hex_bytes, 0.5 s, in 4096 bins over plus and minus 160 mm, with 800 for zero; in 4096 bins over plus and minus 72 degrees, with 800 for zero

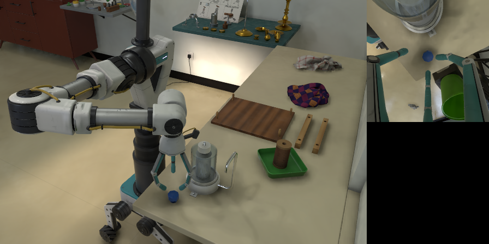R -32 727 745, -1 100 0, 0 0 -100, 69, tips 0 -63 200, 26 15 200, -25 15 199. Camera 806, 0 55 84, 100 0 0

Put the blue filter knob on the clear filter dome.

7F87FD9FE800800800B03800901800800800800800800800
